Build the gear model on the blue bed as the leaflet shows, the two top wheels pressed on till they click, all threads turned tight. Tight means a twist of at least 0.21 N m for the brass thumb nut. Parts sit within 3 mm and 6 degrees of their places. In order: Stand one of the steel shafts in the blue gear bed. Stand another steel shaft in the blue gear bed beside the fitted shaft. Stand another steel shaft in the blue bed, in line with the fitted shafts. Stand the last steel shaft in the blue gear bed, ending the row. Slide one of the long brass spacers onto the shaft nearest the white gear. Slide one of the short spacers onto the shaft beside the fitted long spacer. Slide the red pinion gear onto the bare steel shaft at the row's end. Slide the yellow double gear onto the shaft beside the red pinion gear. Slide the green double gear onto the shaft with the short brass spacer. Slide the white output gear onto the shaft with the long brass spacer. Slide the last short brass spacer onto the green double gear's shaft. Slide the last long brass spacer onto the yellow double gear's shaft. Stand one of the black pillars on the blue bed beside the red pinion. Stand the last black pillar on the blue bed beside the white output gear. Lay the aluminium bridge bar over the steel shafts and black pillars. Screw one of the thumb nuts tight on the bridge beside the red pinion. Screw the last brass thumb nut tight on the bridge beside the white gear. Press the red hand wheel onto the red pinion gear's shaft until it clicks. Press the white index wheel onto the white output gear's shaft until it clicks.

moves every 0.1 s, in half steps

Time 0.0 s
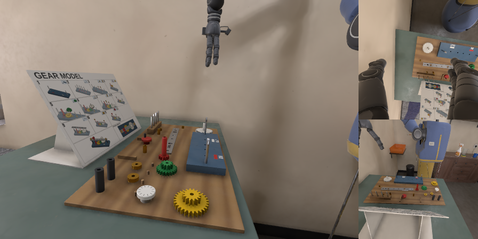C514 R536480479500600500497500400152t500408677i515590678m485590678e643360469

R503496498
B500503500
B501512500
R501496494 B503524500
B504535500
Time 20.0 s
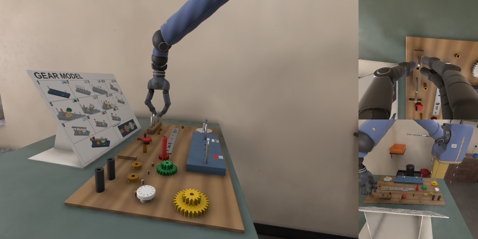C514 R475547473500600500599500489008t500484676i515514678m485515678e558404409

Rt500504500i500495500m500496500
Rt500504500i500495500m500496500
Rt500504500i500496500m500496500
Rt500499500i500500499m500496500
Rt500499500m500495500
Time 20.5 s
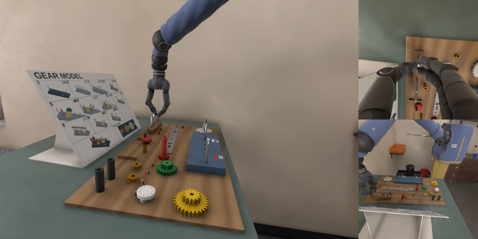C514 R475546473500600500599500489001t500486677i515510678m485510678e558404409

Rt500503499i500497499m500499500
Rt500507498i500495499m500499499
Rt500509497i500492498m500497498
hold
Ri500491497
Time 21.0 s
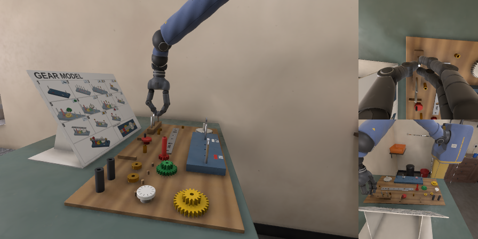C514 R475547473500600500599500489000t500489676i515510678m485506676e558404409

hold
hold
R502478496
R502456496
R504426495
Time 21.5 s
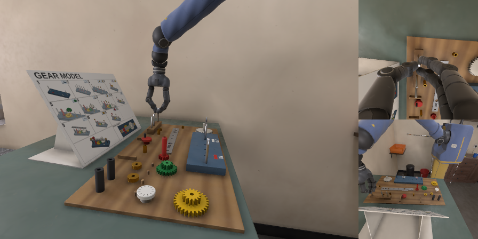C514 R475541473500600500599500489000t500489676i515510678m485506676e559402408

R511410487
R528428460
R552462431e548450495
R566486414e562454500
R572494404e566460502
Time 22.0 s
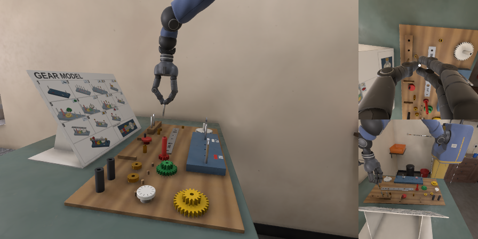C514 R486529458499600501599501489000t500489676i515510679m485506676e572386406

R574500400e567468504
R574500398e564472503
R576500399e561474503
R573500399e557476501
R573500399e554480500
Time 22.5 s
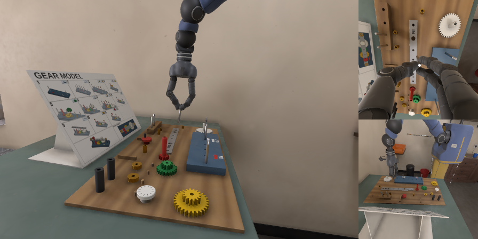C514 R506530432499600501599501489000t500489676i515510679m485506676e592375405

R576500399i500490496e553482499
R574500401e549484497
R572500402e544486496
R565502412e537488496
R555502426e529492499
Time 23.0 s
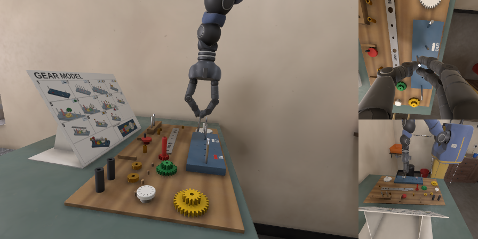C514 R524530407499600501599501489000t500489676i515509678m485506676e607369403

R539508448e515502504
R524510465e503508508
R513512483e497510510
R505508494
R502504496
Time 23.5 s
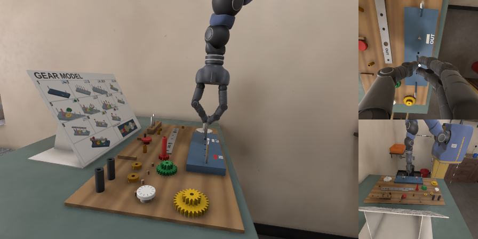C514 R528534401500600500599500489000t500489676i515509678m485506676e609369404

R502502496
hold
R502500499
hold
hold
hold
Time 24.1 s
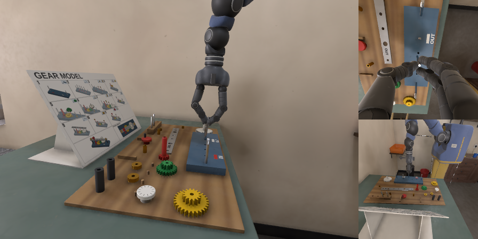C514 R528534401500600500599500489000t500489676i515509678m485506676e608370404

hold
R502502499502500499500
R502506499502500496500t500505498i500490495
R499508498504500495500
R499508498504500495500
R500508500504500495500
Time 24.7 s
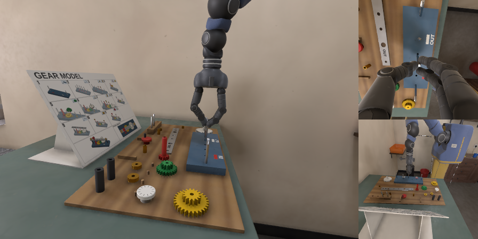C514 R528537401504600502599497489000t500489676i515509678m485506676e603371404

R500506500504500495500
R502506499504500495500
R502508499504500495500
R502508499
R500508497
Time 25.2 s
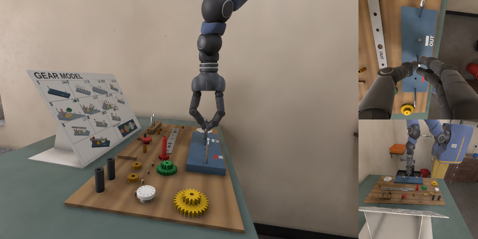C514 R528539402508600505599492489000t500489676i515509678m485506676e596371403

R500508497
R502508499
R502506499
R502506496
R502508496
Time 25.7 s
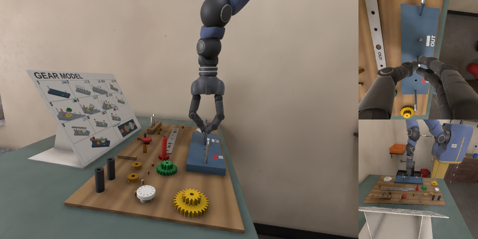C514 R528542401508600505599492489000t500489676i515509678m485506676e595373404

R502508499
R502508499
R502508499
R502508499
R500506497
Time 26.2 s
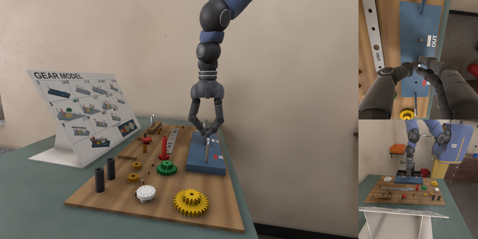C514 R528545402508600505599493489000t500489676i515509678m485506676e594375406

R503496498
R503494498
hold
hold
hold
hold
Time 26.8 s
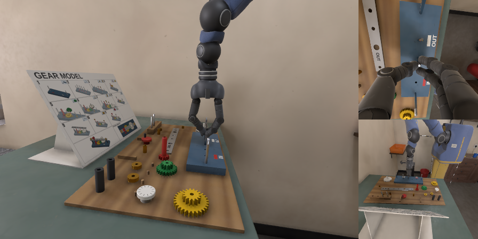C514 R528545402508600505599493489000t500489676i515509678m485506676e594375406

Rt500503499i500493498
Rt500501500i500498500
Rt500499500i500501500m500501500
Rt500498500i500502499m500503500
Rt500496499i500503499m500505500
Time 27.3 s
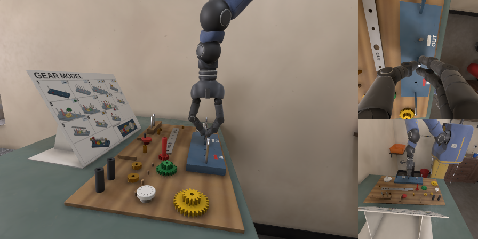C514 R528545402508600505599493489000t500488677i515511678m485506676e594375406

Rt500494500i500505500m500507501
Rt500492500i500508500m500510501
Rm500509501
Rm500507501
Rt500499500
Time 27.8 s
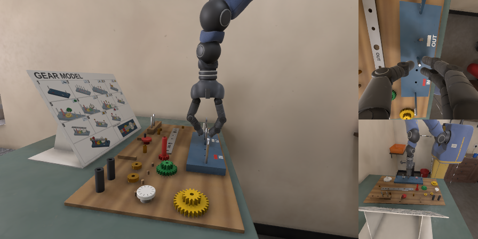C514 R528545402508600505599493489017t500479677i515519678m485517677e594375406

R500492497
R500478497
R498462501
R486448515
R466444532500500503500t500499500i500501500m500502500
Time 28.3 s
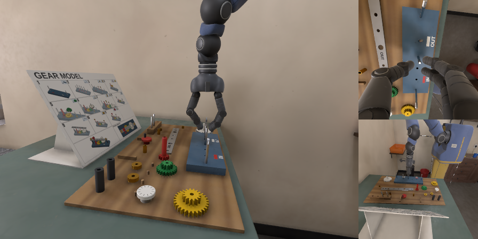C514 R527538403508600505599493489018t500479677i515519678m485519678e597372403

R442458553498500504500
R425476571e463516504
R418488578500500503500e447524506
R418490578498500504500e447526506
R419488575499500506500e449530507
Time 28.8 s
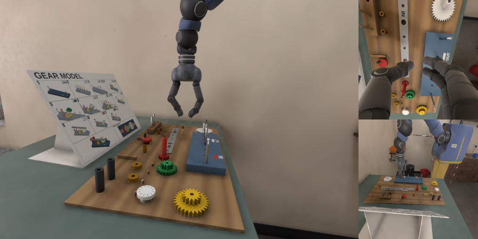C514 R507532421506600502599495489020t500478677i515520678m485521678e588374403

R420486577499500506500
R420486577499500506500
R420490577
R420492574501500504500
R426494568501500504500
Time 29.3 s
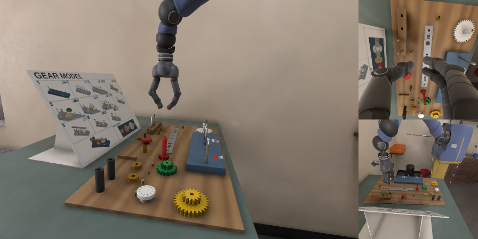C514 R485530442503600500599497489020t500478677i515520678m485521678e572382403

R439500559499500506500
R455506544
R473514527501500504500
R485518513
R496514505
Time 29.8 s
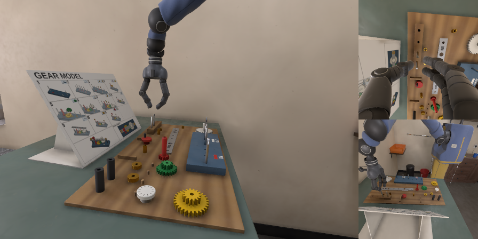C514 R473534453501600499599499489020t500478677i515520678m485521678e562390403

R502508499
R502504496
R502502496
hold
hold
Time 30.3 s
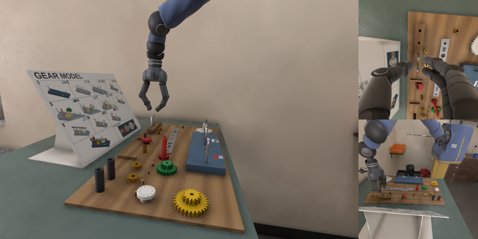C514 R473536453500600500599500489020t500478677i515520678m485521678e562391404

hold
R500508497501502502500
R500522497
R500536497
R502540499
R503534498
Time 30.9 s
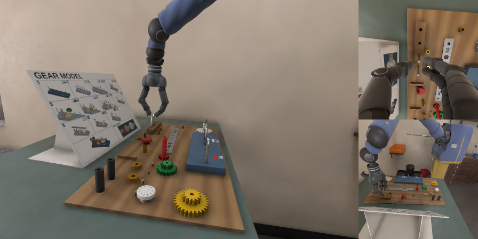C514 R473543453500600500599500488020t500478677i515520678m485521678e560396406

R503520498
hold
hold
Rt500504500i500496500m500497500
Rt500505500m500496500
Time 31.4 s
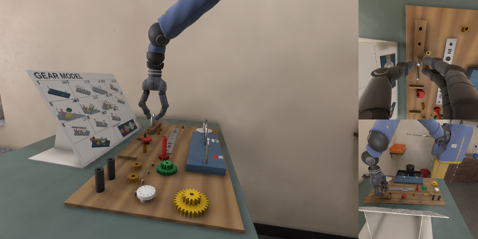C514 R473546453500600500599500488019t500478677i515520678m485520678e560397406

Rt500505500i500496500
Rt500505500i500496500m500496500
Rt500505500i500496500m500496500
Rt500505500i500496500m500496500
Rt500505500i500495500m500496500
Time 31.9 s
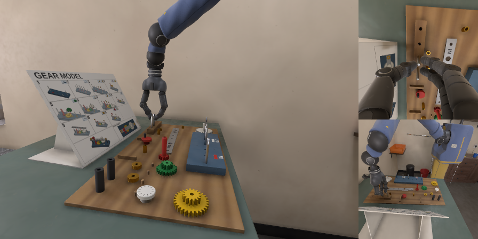C514 R473546453500600500599501488005t500487677i515514678m485514678e560397406

Rt500505500i500495500m500496500
Rt500502500i500499500m500496500
Rt500499500i500501500m500496501
Rm500496500
Rt500503499i500497499m500500499
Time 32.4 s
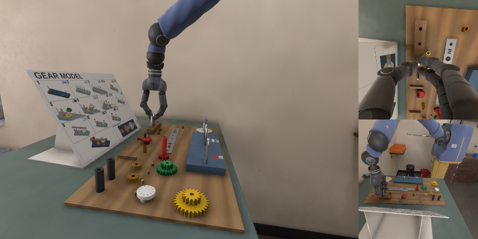C514 R473546453500600500599501488001t500488677i515513678m485509678e560397406

Rt500507497i500494498m500499498
Rt500510496i500492497m500497498
hold
Ri500492497
Rt500506498
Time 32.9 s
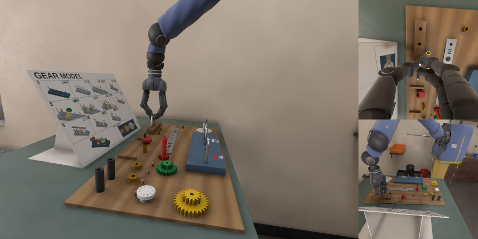C514 R473546453500600500599500488000t500491676i515512678m485506676e560397406

hold
hold
R503480498
R503460498
R505432494
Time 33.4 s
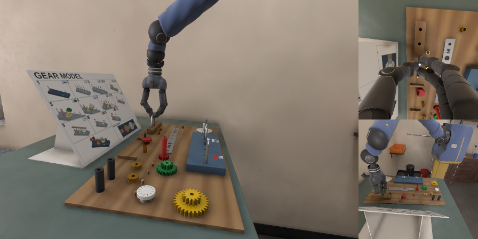C514 R473543453499600500599501488000t500492676i515512678m485506676e561395406

R514416485
R532414462
R552430438
R567458422
R575484412
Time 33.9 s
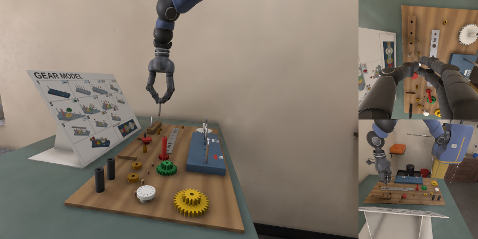C514 R483525442499600501599502488000t500492676i515512678m485506676e576380403

R578502410
R577508408
R577510408
R577508408
R577508408
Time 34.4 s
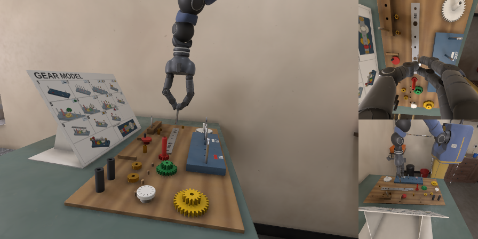C514 R503527418499600501599501488000t500492676i515512678m485506676e594374404

R575510409
R575510412e536492502
R572510414e532492500
R561508424e526496501
R550510440
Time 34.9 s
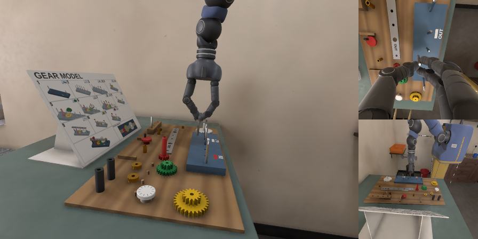C514 R522530395499600501599501488000t500492676i515512678m485506676e606370404

R535510460
R521512475
R511508487
R505506494
R502504496
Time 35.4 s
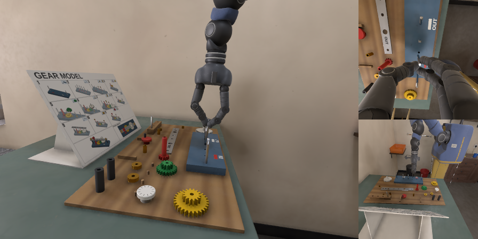C514 R527534389499600500599501488000t500492676i515512678m485506676e607371405

R500502497
R502500499t500505498i500491497
hold
hold
R500498497
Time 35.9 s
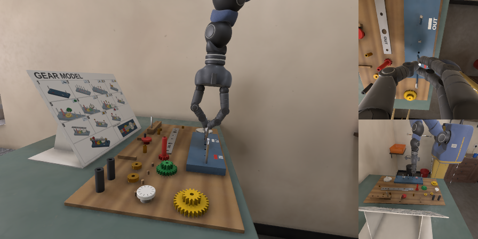C514 R527534389500600500599500488000t500492676i515512679m485506676e606372405

hold
hold
hold
R503500498502500499500
R500506497502500496500
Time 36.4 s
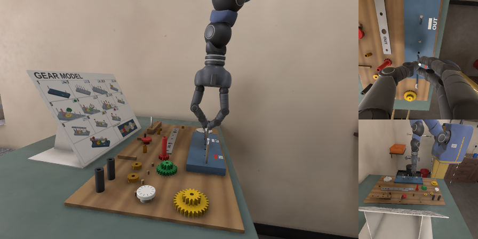C514 R527535389500600501599500488000t500492676i515512679m485506676e606372405

R499508498502500496500
R499508498503500498500
R502506499503500498500
R500506497504500495500
R500508497
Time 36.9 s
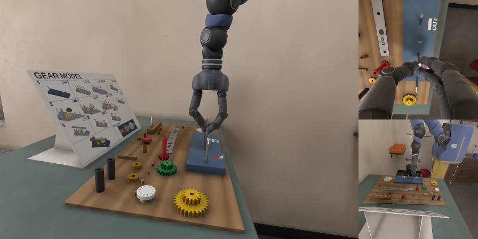C514 R526538389504600503599496488000t500492676i515512679m485506676e599373405

R500508497502500496500
R500506500
R502506499502500499500
R503508498
R502508499
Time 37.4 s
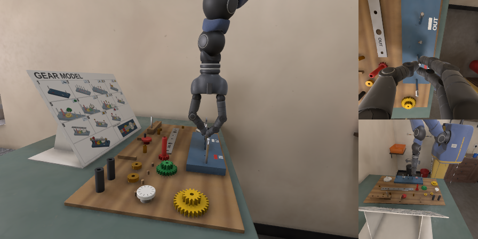C514 R526541389506600504599495488000t500491676i515512679m485506676e595374405

R502508499
R502508499
R500508497
R500508497
R503508498i500490496
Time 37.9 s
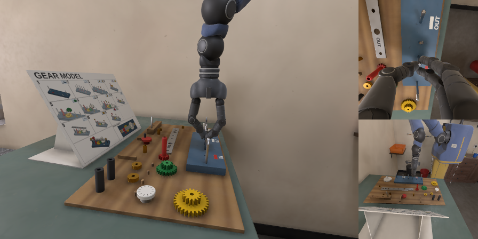C514 R526544390506600504599495488000t500491676i515512679m485506676e593376406

R503506498
R502506499
R500506497e488508504
R503496498e500506503
R502494499
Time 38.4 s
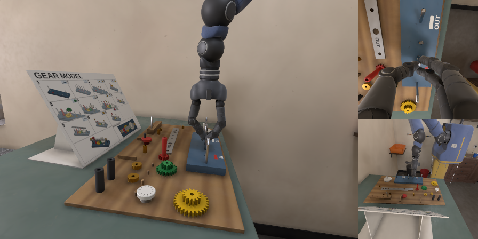C514 R526545390506600504599495488000t500491676i515512678m485506676e592377406

hold
hold
R502496496
hold
Rt500503499i500495498
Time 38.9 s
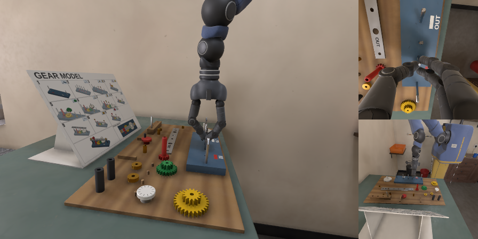C514 R526545389506600504599495488000t500491676i515512678m485506676e593377407

Rt500501500i500499500m500499500
Rt500499500i500501500m500502500
Rt500497500i500503500m500503500
Rt500496499i500504499m500505500
Rt500491500i500507500m500508501
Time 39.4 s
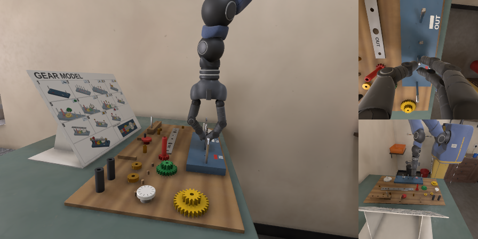C514 R526545389506600504599495488002t500488676i515515678m485509676e593377407

Rt500490500i500507500m500509501
Ri500503500m500508501
hold
Rt500499500m500503501
R502490499
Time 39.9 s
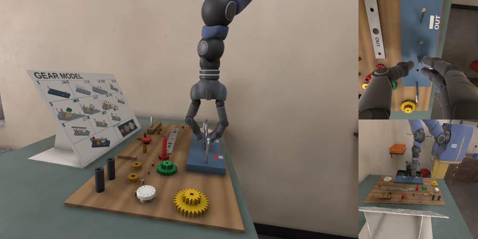C514 R526545389506600504599495488018t500479677i515520678m485518678e593377407

R502474499
R497454502m500501500
R485438513
R464438533500500503500t500499500i500501500m500501500
R442458556m500501500
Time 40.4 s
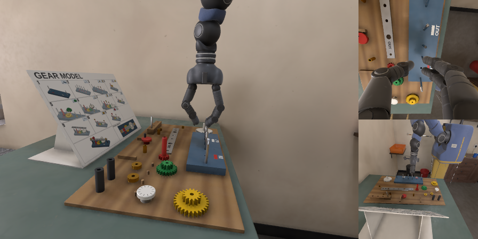C514 R521532395504600504599496488019t500478677i515520678m485520678e598371403

R426480575498500501500e464512501
R418494581498500501500e450522506
R418496581500500503500e449526507
R421496579499500506500e447530508
R421496579e444534508
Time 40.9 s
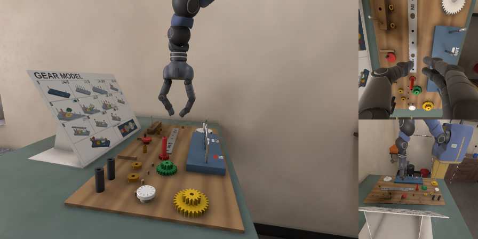C514 R499531417503600501599497488020t500478677i515521678m485520678e586375403

R421498579501500504500e440538506
R421500579501500504500e435540502
R420498577
R427498570500498503500
R440500557500500503500
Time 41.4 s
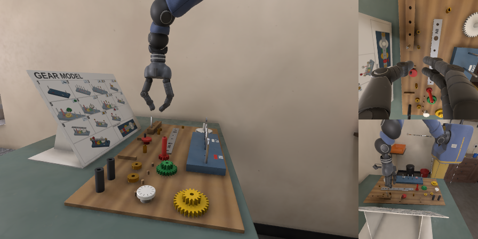C514 R478532437502600500599498489020t500478677i515521678m485520678e569384402

R457504546501500504500
R472506530501500504500
R484508516501500504500
R495508503
R502506499
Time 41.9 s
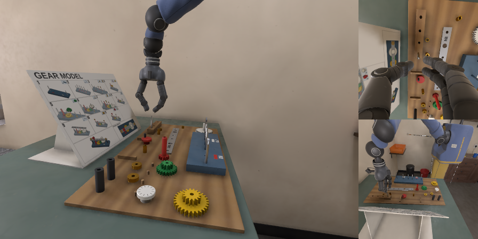C514 R472535443500600500599500488020t500478677i515521678m485520678e563389403

R502504496
hold
hold
R502496499
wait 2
R503510498
R503524498
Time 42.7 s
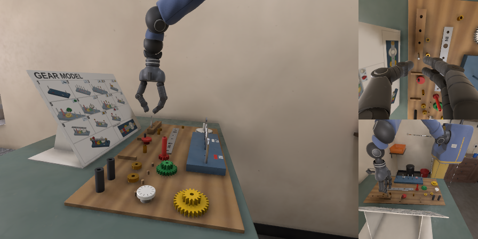C514 R472537443500600500599500488020t500478677i515521678m485520678e563390404

R503536498
R500538497
R500532497
R503520498
R503506498
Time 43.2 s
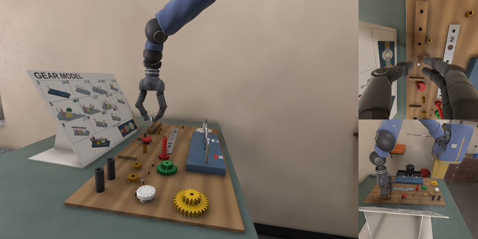C514 R472546443500600500599500488020t500478677i515521678m485520678e560395405

hold
R500496497
Rt500505500i500495500m500495500
hold
Rt500505500i500495500m500495500
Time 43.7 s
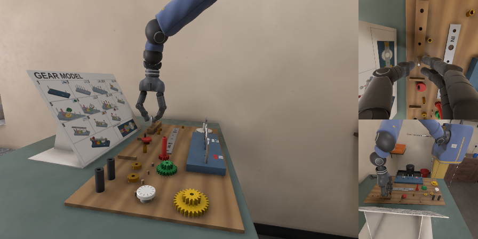C514 R472547443500600500599500488013t500482677i515517678m485517678e560395406

Rt500505500i500494500m500495500
Rt500505500i500495500m500495500
Rt500505500i500494500m500495500
Rt500505500i500494500m500495500
Rt500505500i500495500m500495500
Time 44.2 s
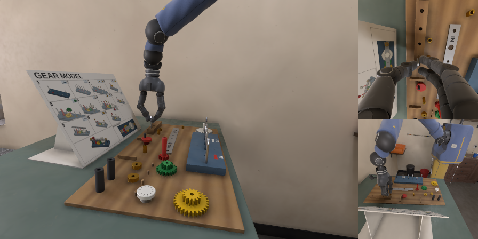C514 R472547443500600500599500488000t500488677i515511679m485510678e560395406

Rt500502499i500498499m500499500
Rt500504497i500496497m500498498
Rt500507496i500493496m500497498
Rm500497498
Rm500497499
